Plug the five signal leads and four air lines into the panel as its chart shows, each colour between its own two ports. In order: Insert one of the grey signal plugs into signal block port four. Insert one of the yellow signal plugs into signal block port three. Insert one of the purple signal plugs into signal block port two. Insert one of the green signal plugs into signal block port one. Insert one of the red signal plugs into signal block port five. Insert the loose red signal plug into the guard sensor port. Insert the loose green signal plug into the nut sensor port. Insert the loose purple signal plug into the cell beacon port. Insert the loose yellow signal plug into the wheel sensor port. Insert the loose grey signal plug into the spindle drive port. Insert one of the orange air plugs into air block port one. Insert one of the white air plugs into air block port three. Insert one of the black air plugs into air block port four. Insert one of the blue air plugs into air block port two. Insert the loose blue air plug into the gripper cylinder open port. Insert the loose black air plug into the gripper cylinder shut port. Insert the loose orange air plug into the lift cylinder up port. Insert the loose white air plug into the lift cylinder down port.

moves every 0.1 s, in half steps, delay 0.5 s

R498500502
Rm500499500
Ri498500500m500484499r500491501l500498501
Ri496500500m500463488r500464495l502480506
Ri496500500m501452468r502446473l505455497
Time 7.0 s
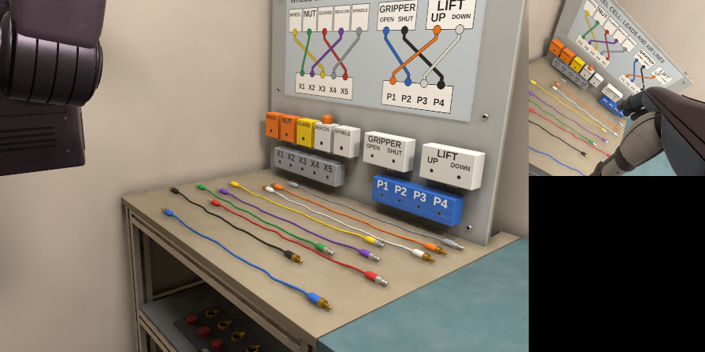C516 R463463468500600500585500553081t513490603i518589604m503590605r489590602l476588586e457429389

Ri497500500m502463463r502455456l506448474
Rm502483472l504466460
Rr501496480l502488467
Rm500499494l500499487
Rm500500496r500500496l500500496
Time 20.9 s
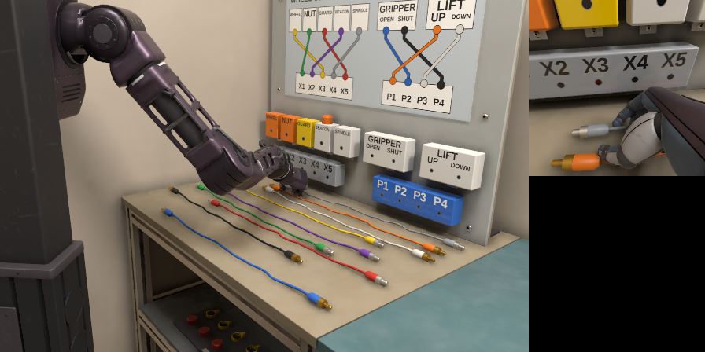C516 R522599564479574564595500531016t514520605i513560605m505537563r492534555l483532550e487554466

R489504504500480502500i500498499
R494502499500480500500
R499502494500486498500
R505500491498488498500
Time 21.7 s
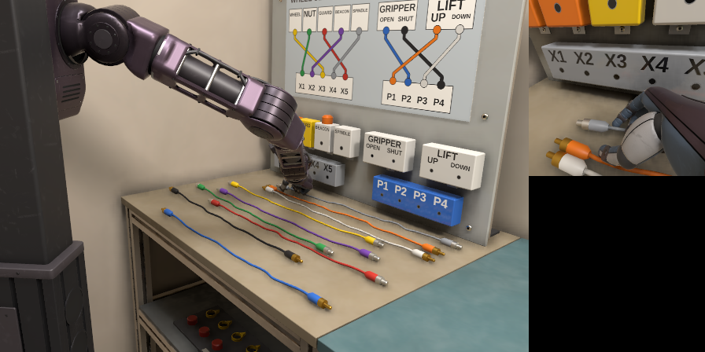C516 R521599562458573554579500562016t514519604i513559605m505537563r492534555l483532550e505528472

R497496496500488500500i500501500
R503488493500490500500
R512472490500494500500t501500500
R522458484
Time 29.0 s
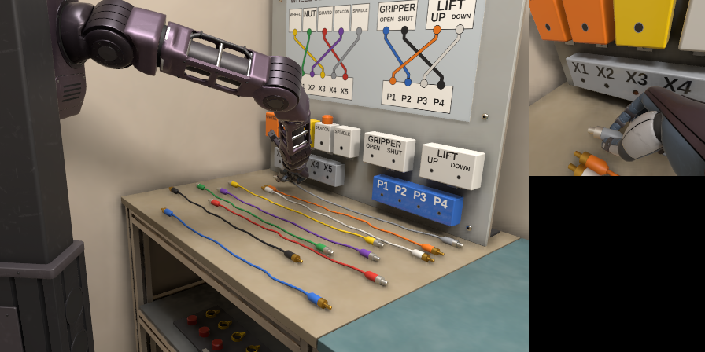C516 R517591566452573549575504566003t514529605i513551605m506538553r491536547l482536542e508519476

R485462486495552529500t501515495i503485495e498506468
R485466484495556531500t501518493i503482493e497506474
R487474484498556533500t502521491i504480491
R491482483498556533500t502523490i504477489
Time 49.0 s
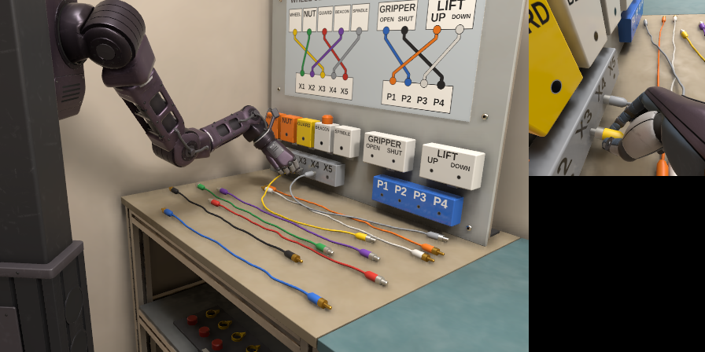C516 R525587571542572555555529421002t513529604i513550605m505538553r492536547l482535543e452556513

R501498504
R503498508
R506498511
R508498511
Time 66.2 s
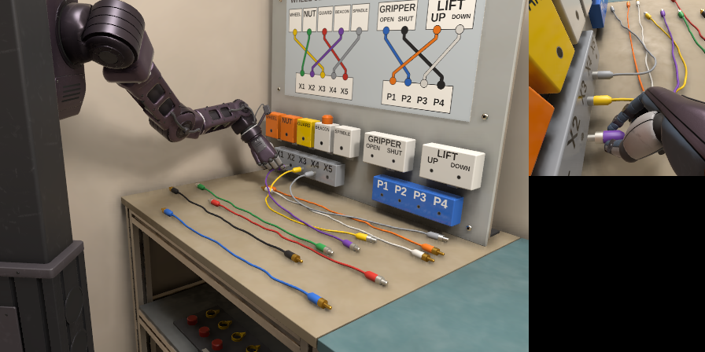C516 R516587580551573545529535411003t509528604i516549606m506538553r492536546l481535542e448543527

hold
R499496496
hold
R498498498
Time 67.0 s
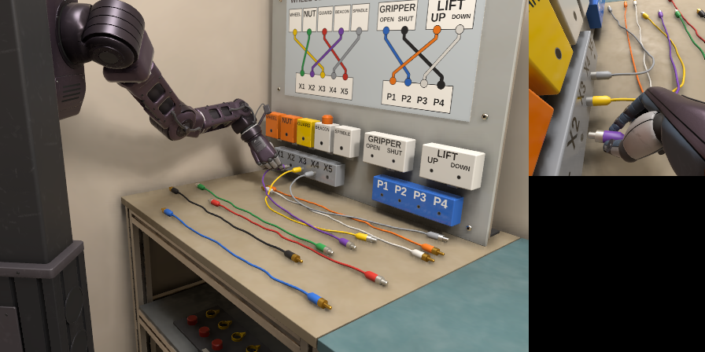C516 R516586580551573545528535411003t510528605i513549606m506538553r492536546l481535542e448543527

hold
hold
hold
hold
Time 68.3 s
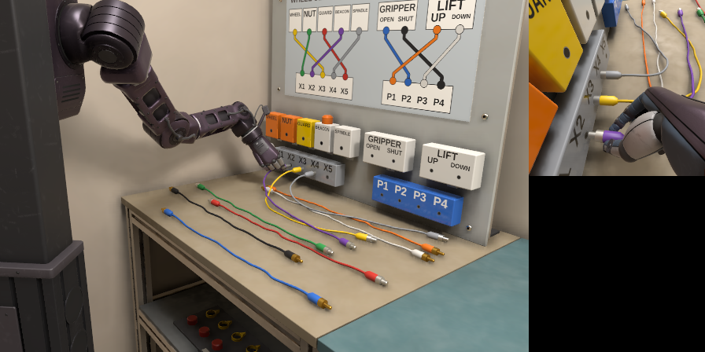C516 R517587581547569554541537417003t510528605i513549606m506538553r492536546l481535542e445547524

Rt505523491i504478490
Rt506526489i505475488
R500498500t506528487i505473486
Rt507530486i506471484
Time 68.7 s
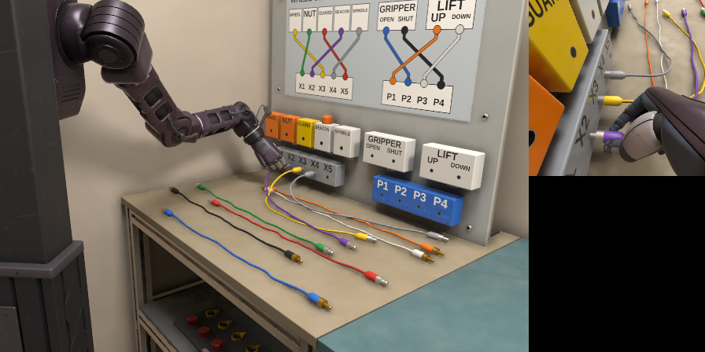C516 R518587581547570554542536417003t509528605i513549606m506538553r492536546l481535542e446547524

hold
hold
hold
hold
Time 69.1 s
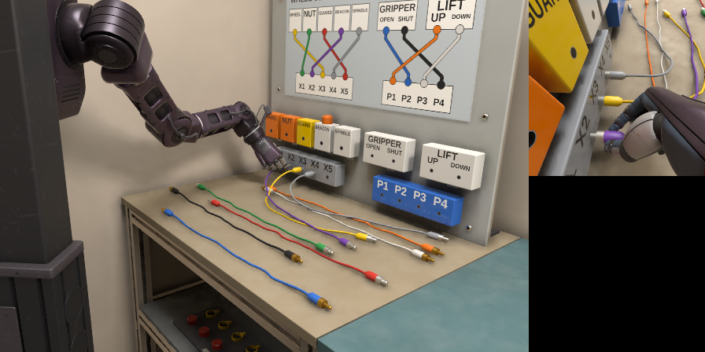C516 R518587581547570554542536417002t509529604i514549606m506538553r492536546l481535542e446547524

hold
hold
hold
hold
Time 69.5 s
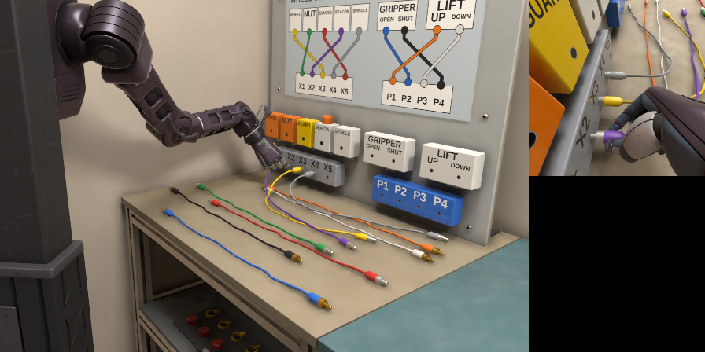C516 R518587581547570554541536417002t508529604i513549606m506538553r492536546l481535542e446547524

hold
hold
hold
hold
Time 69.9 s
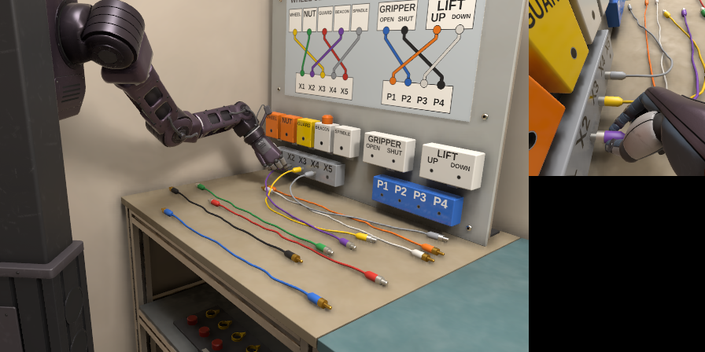C516 R518587581547570554541536417002t508529604i513549606m506538553r492536546l481535542e446547524

R501498504
R503496508
R506496511
R506496511
R504498509
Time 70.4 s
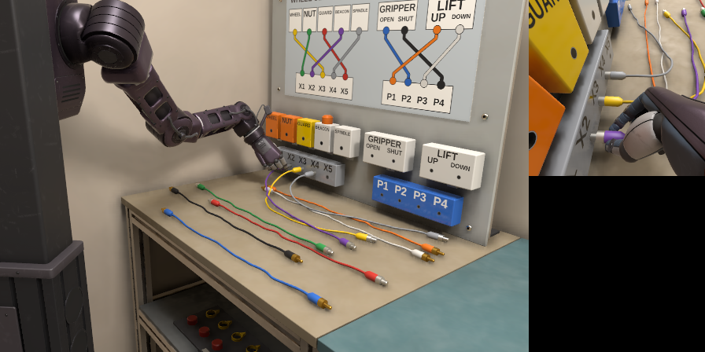C516 R518587581547570554541536417002t508529604i513549606m506538553r492536546l481535542e446547524

hold
hold
hold
hold
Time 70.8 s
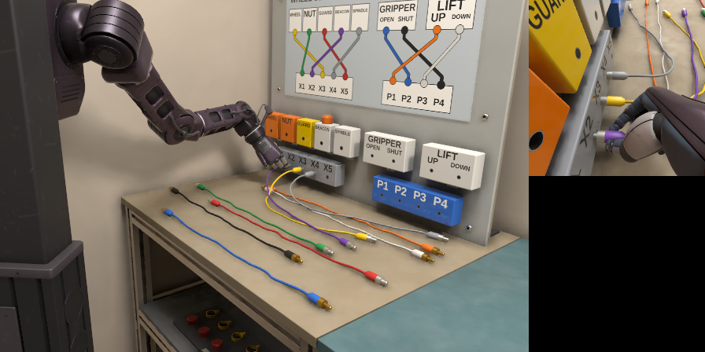C516 R519586582547570554541536416002t508530604i513549606m506538553r492536546l481535542e448545525

hold
hold
hold
hold
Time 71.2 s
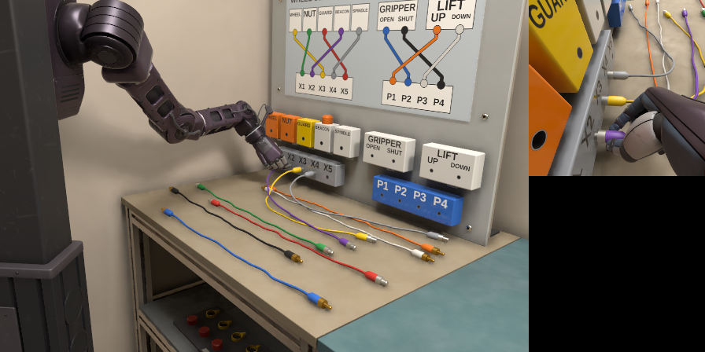C516 R519586582547570554541536416001t508530604i513550606m506538553r492536546l481535542e448545525

hold
hold
hold
R504498511
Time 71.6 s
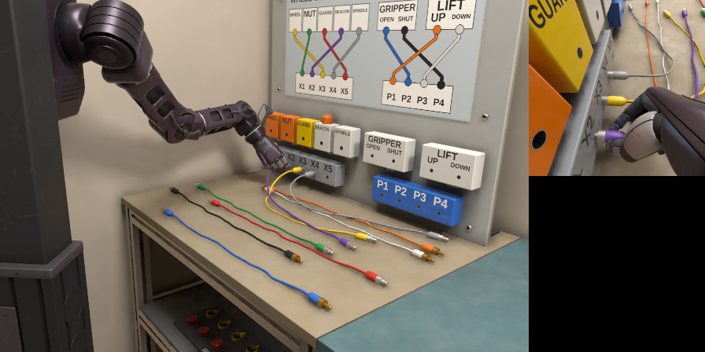C516 R519586582547570554541536416001t508530604i513550606m506538553r492536546l481535542e448545525

R507496515
R509496517
R511496518
hold
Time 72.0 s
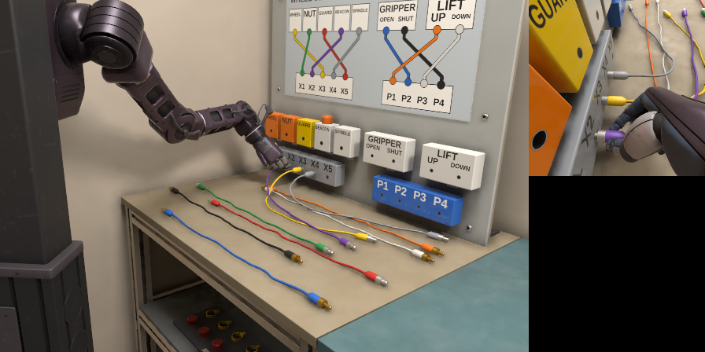C516 R519586582547570554541536416001t508530604i513550606m506538553r492536546l481535542e448545525

hold
hold
hold
hold
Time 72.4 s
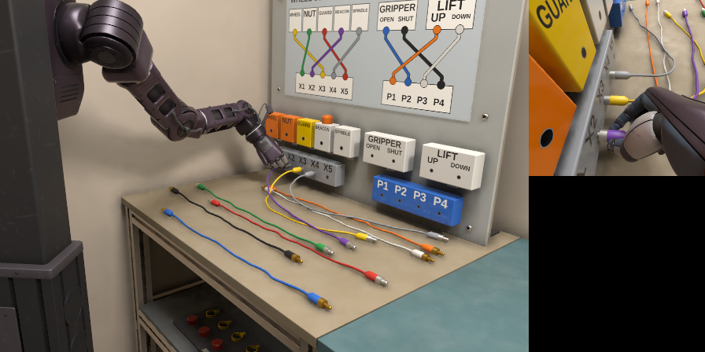C516 R520586583548570553541536416000t507532603i513551606m506538553r492536546l481535542e450543526

hold
R501500504
R498500498
R497502494
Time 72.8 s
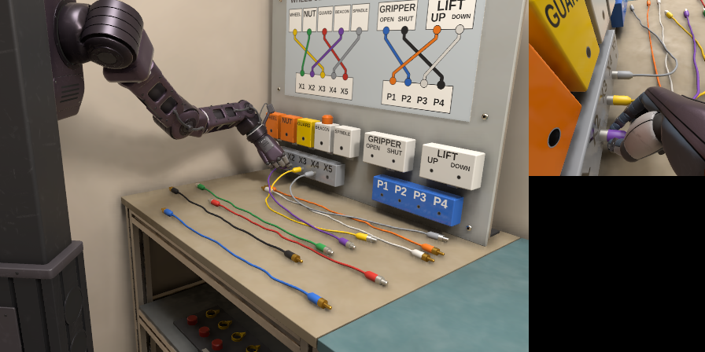C516 R520586584547570553541536416000t507532603i513551606m506538553r492536546l481535542e450542527

R494502491
R494502491
Rt507526488i505472486
Rt507528487i505470485
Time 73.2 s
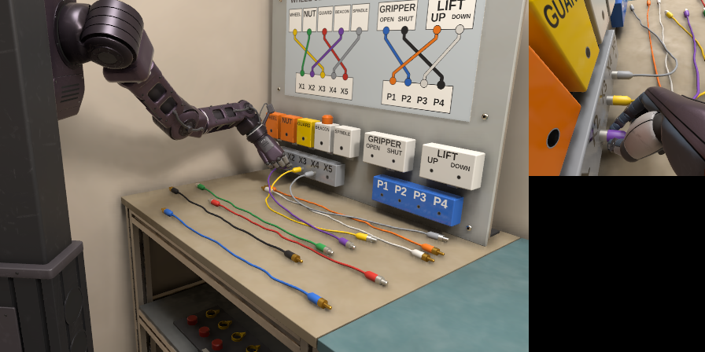C516 R520586584547570554541536416001t507531604i513551606m506538553r492536546l481535542e449543526

Rt508529486i506469484
Ri505469483
Rt507530486
hold
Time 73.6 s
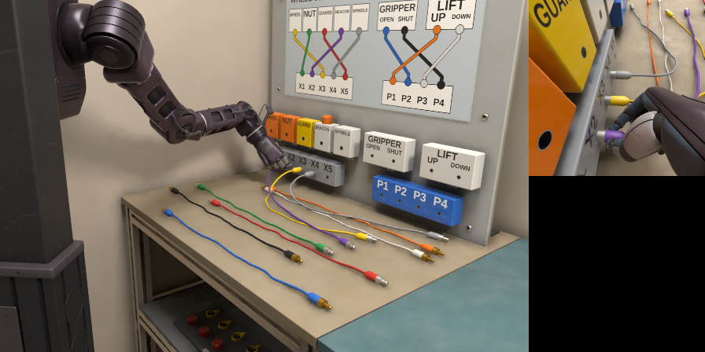C516 R520586583547569554542537417002t508530604i514550606m506538553r492536546l481535542e448545525

hold
hold
hold
hold
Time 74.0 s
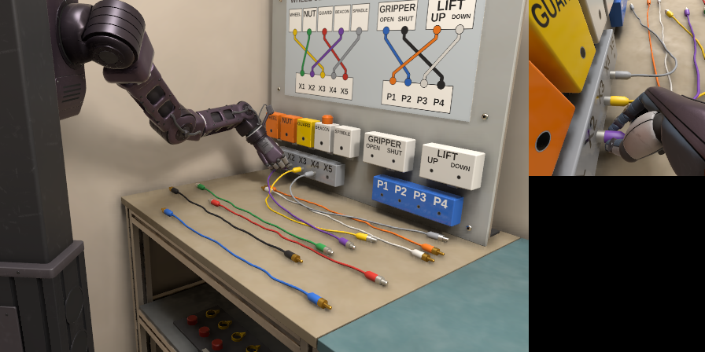C516 R520586583547569554542537417002t509529604i514549606m506538553r492536546l481535542e448545525

hold
hold
hold
hold
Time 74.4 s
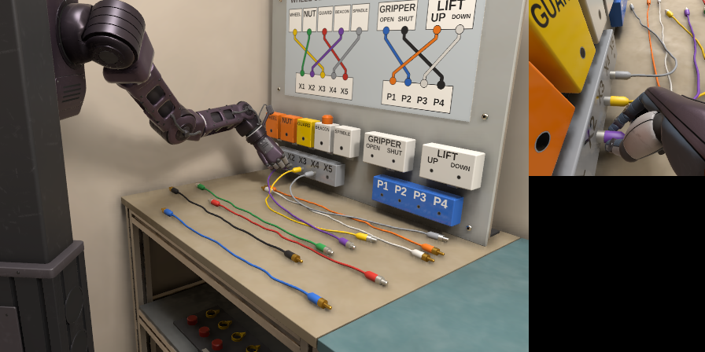C516 R520586583547569554542537417002t509529604i514549606m506538553r492536546l481535542e448545525

hold
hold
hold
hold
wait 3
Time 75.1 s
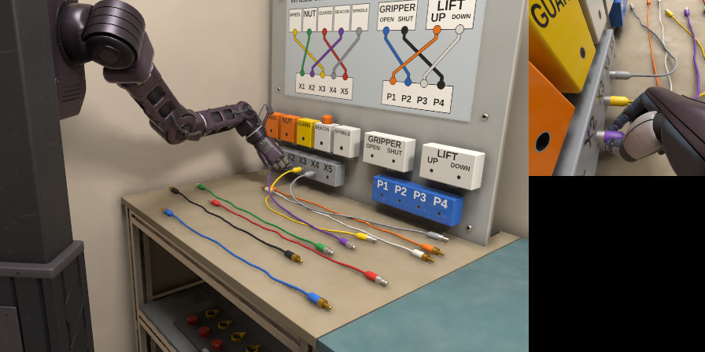C516 R520586583547569554542537417002t509529604i514549606m506538553r492536546l481535542e448545525

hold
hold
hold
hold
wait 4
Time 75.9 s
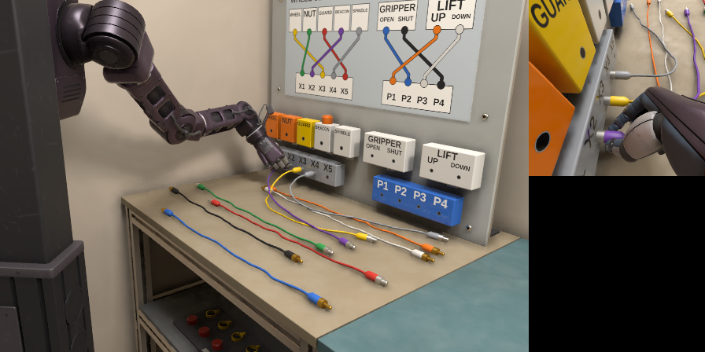C516 R520586583547569554542537417002t509529604i514549606m506538553r492536546l481535542e448545525

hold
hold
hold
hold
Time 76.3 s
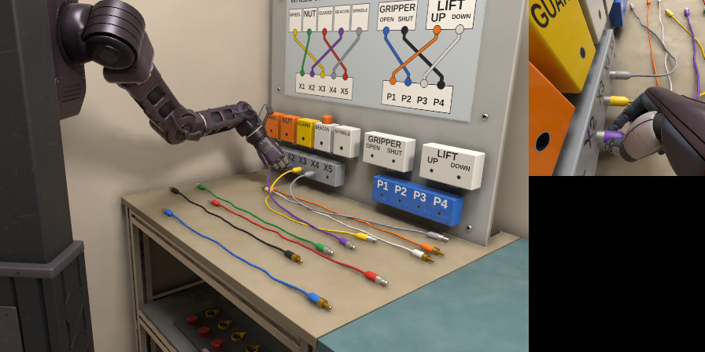C516 R520586583547569554542537417002t509529604i514549606m506538553r492536546l481535542e448545525

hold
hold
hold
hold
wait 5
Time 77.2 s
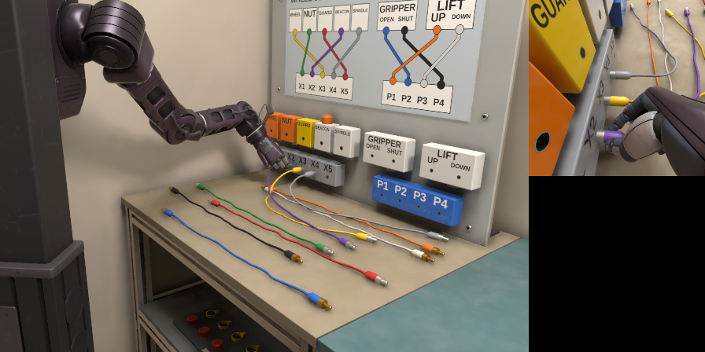C516 R520586583547569554542537417002t509529604i514549606m506538553r492536546l481535542e448545525

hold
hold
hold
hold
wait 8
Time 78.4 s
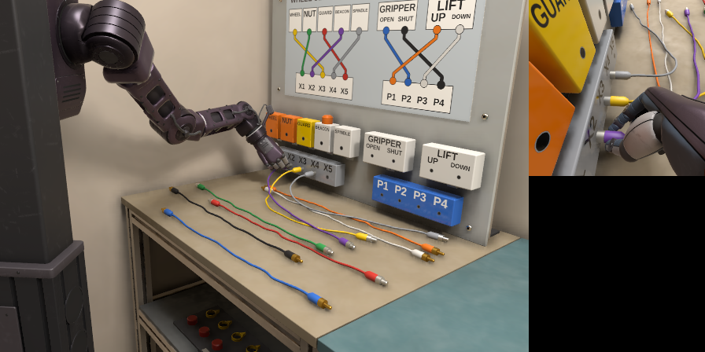C516 R520586583547569554542537417002t509529604i514549606m506538553r492536546l481535542e448545525

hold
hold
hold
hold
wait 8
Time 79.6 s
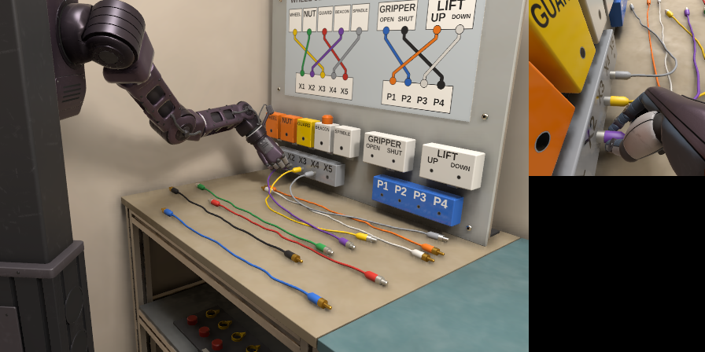C516 R520586583547569554542537417002t509529604i514549606m506538553r492536546l481535542e448545525

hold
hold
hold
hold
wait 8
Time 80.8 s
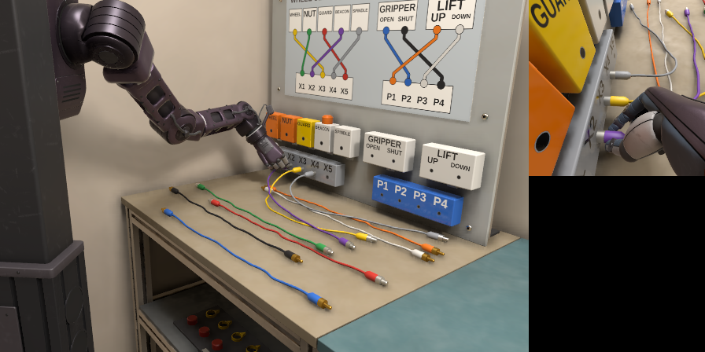C516 R520586583547569554542537417002t509529604i514549606m506538553r492536546l481535542e448545525

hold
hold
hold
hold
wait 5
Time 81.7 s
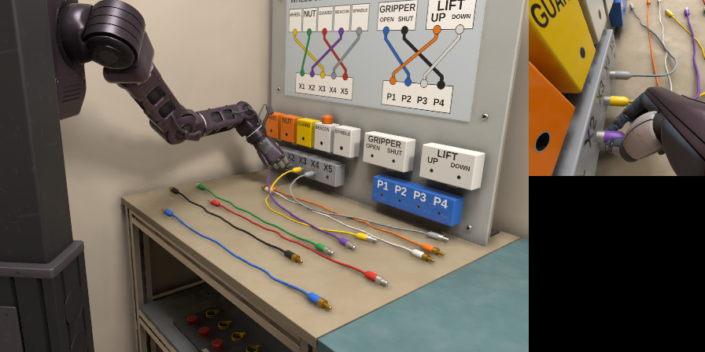C516 R520586583547569554542537417002t509529604i514549606m506538553r492536546l481535542e448545525

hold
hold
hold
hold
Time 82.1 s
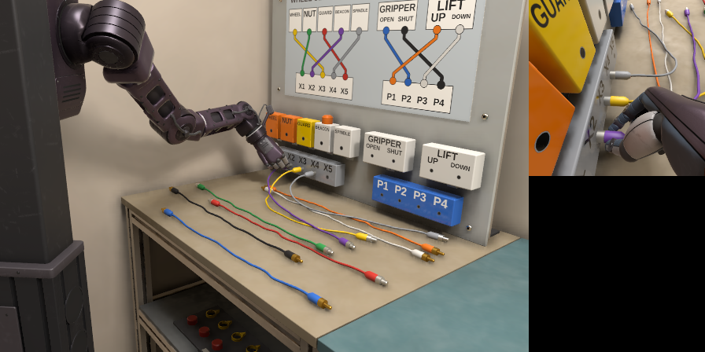C516 R520586583547569554542537417002t509529604i514549606m506538553r492536546l481535542e448545525

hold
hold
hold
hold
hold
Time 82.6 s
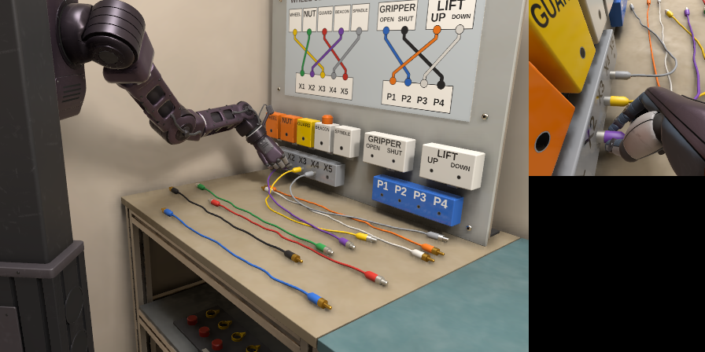C516 R520586583547569554542537417002t509529604i514549606m506538553r492536546l481535542e448545525

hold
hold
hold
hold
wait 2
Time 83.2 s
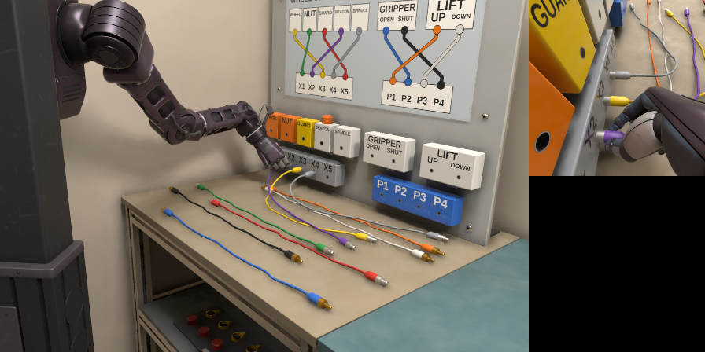C516 R520586583547569554542537417002t509529604i514549606m506538553r492536546l481535542e448545525

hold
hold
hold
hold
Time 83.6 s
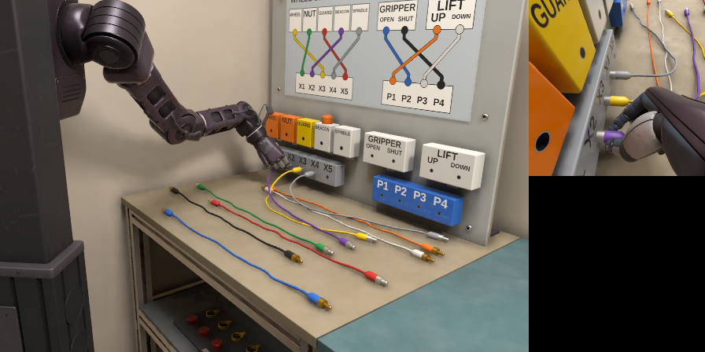C516 R520586583547569554542537417002t509529604i514549606m506538553r492536546l481535542e448545525

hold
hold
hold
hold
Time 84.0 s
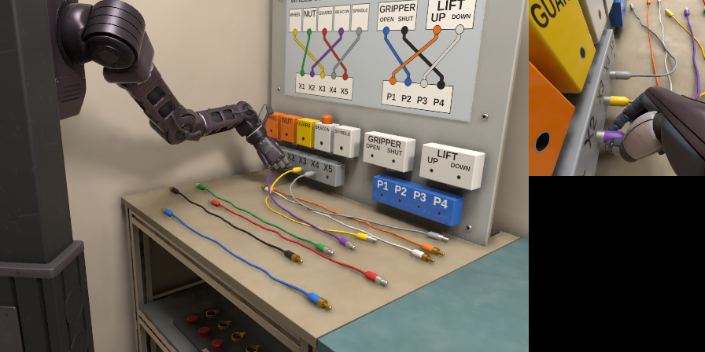C516 R520586583547569554542537417002t509529604i514549606m506538553r492536546l481535542e448545525

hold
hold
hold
Rl500500501
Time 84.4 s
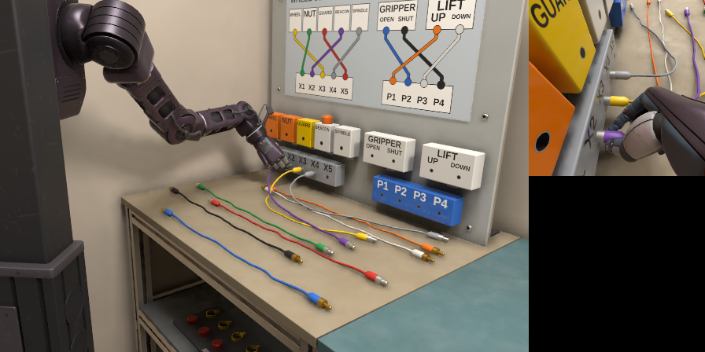C516 R520586583547569554542537417002t509529604i514549606m506538553r492536546l481535542e448545525

Rt507524490i504476488m500500501r500500501
Rt505508497i501492496m500498503r500499505l501498504
Rt504493500i499508499m500497507l501497505
Rt504490500i499511499m500499505r500498507l501498506
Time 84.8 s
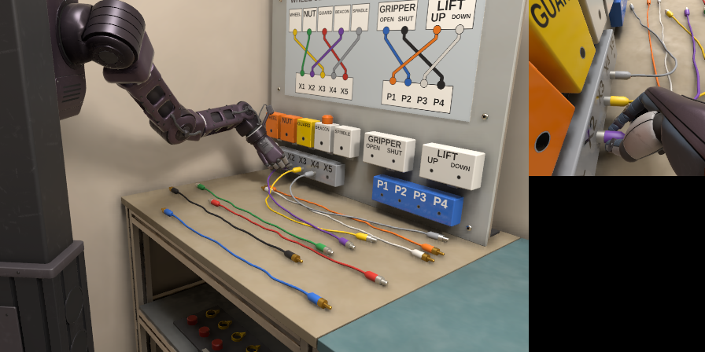C516 R520586583547569554542537417002t509529604i514549606m506538553r492536546l481535542e448545525

Rt504490500i498512500m500500504
R498498498i499507500m500500502r500499504
Rt500498500i499502500m500501504
Ri500499500l500500501
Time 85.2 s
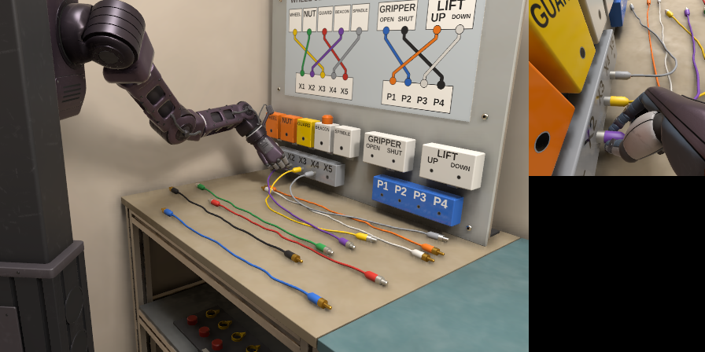C516 R520587583547569554542537417003t510527604i514550605m506536556r492535550l482533546e448545525

Rt499501500
hold
hold
R498496498
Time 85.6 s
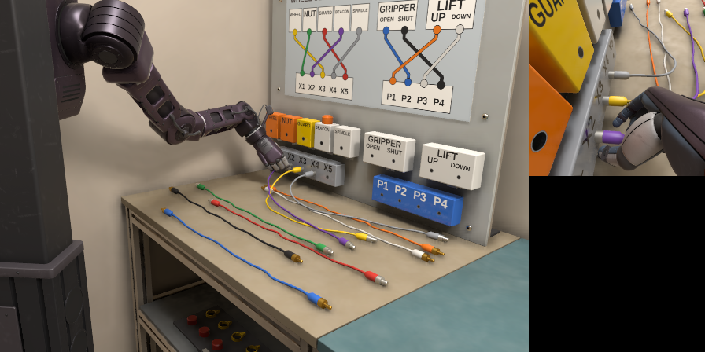C516 R520587582547570554541536417018t513518604i512561605m506536561r492533555l482533549e448545525

R494488487509494492500
R487474472517484483500e453560452
R482456465514474477500e459574430
R482440469506464477500e487568425
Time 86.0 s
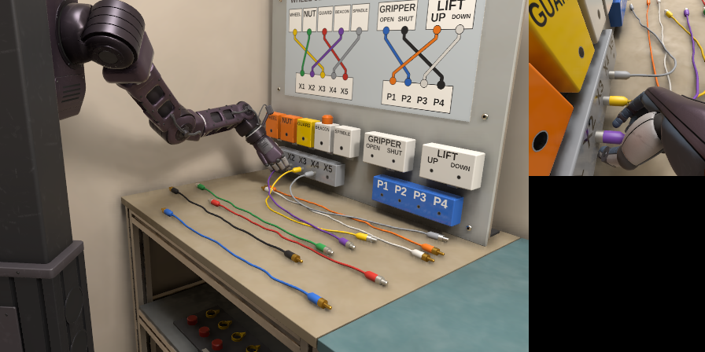C516 R520587582547570554541536417017t512519604i512560605m506537563r492533556l482532550e448545525

R490450479498452476500e515558424
R502468489490442475500e535546425
R509484494485438474500e548536425
R507492493485438474500e568530413
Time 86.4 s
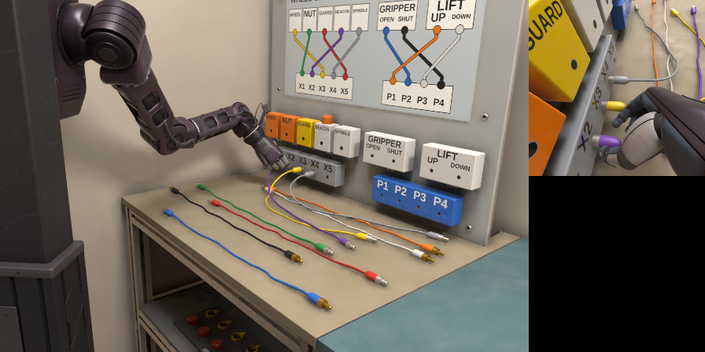C516 R518582579548561564553538424017t512519604i512560605m506537563r492533556l482532550e441554517

R496500489488436476500e584524400
R483506485486434478500e579516399
R468510481486434480500e568508401
R453512476487434482500e560498402
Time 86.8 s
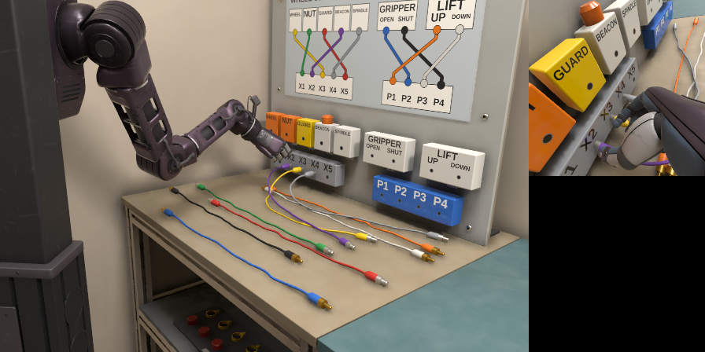C516 R518574576532558575582524447017t512519604i512560605m506537563r492533556l482532550e447564503

R432516470487434484500e553492399
R412520461487434486500e551486398
R394524454488438490500
R382526452487444494500
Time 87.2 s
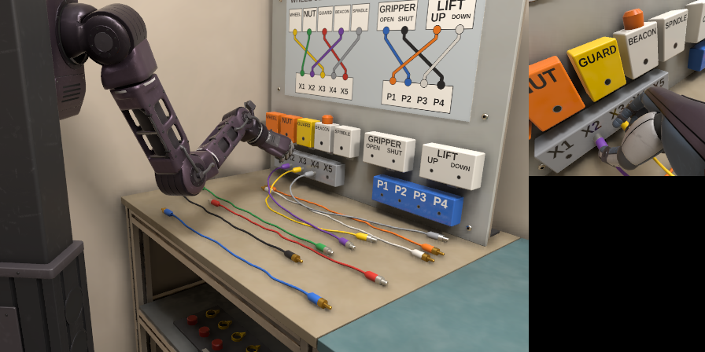C516 R514575574507563578599506486017t512519604i512560605m506537563r492533556l482532550e461568483

R376528455489452498500
R375530457490458500500
R390534467492470501500
R417534476494480503500
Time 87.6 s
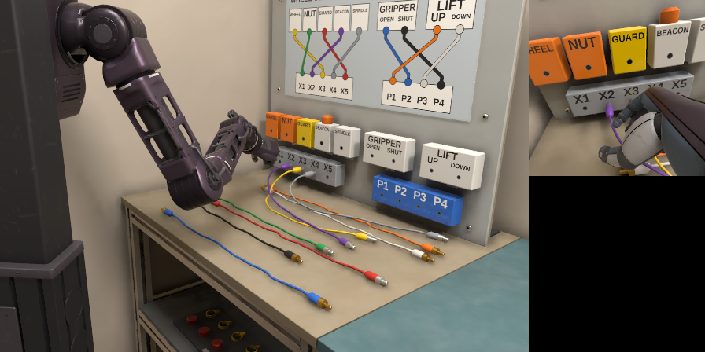C516 R497580566481570569595496530017t512519604i512560605m506537563r492533556l482532550e470566464

R451524488e491500485
R479510496e501498494
Re504498499
hold
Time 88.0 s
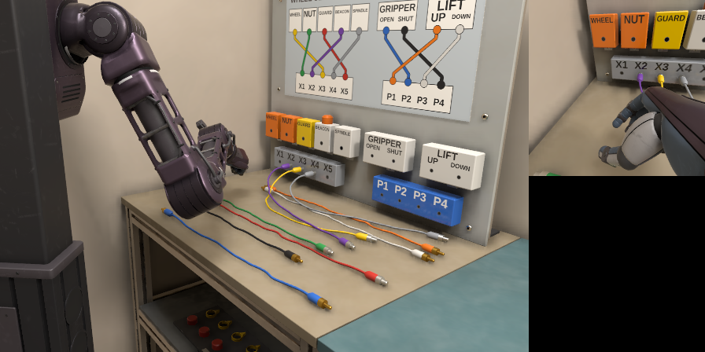C516 R473585557465574557583498555017t512519604i512560605m506537563r492533556l482532550e468565453

hold
hold
R498500502
R498502502
